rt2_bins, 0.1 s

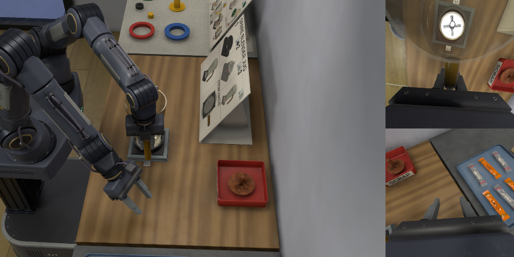R 468 -382 126, 55 -24 -80, -40 -92 0, 50. L 462 -197 161, 0 0 -100, 99 11 0, 21. Base. Camera 613 -1016 1219, -1 65 -76, 100 4 3

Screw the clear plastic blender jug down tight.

0 128 128 128 128 128 128 140 125 128 128 128 128 122 255 128 128 128
